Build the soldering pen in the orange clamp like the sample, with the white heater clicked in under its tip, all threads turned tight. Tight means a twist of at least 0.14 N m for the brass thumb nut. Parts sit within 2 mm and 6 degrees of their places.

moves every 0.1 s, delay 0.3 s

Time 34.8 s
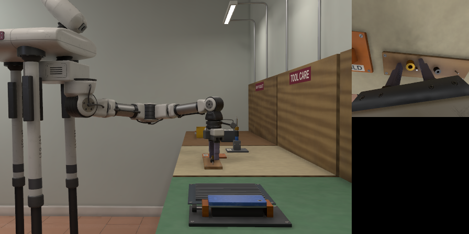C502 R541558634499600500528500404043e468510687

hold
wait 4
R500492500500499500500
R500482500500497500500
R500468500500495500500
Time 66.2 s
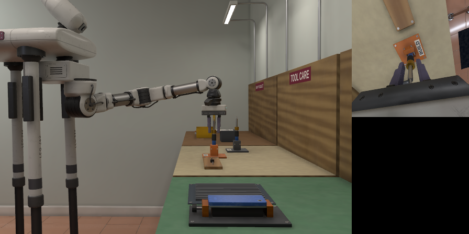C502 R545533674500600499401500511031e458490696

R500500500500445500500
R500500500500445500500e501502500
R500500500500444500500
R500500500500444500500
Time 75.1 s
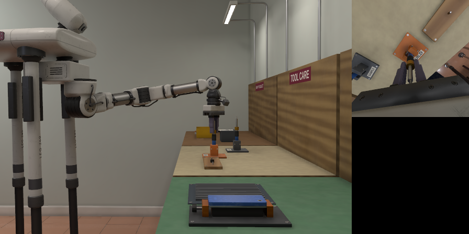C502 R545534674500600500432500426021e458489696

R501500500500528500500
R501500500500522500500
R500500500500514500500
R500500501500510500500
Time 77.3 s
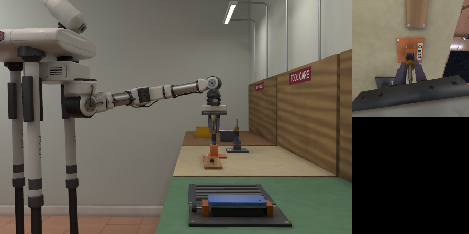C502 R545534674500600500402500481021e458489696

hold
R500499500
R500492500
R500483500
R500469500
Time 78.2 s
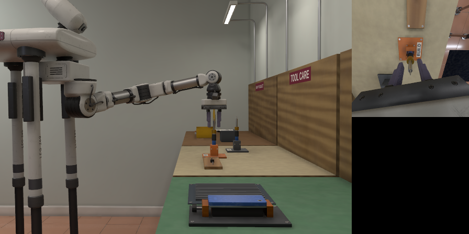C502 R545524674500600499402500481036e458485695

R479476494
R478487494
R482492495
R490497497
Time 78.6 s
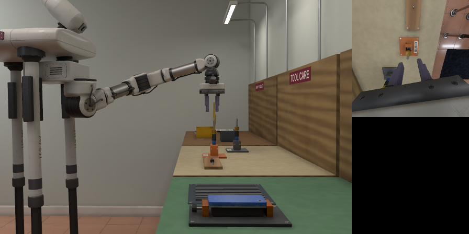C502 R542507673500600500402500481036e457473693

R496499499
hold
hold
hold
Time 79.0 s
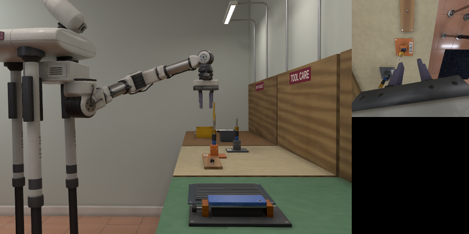C502 R535504671500600500402500481036e452471696

hold
hold
hold
hold
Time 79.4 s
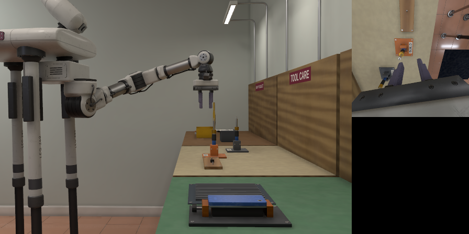C502 R535504671500600500402500481036e452471696

hold
hold
hold
hold
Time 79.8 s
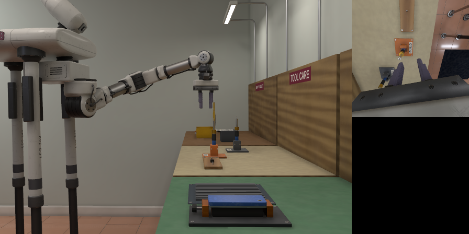C502 R535504671500600500402500481036e452471696

done
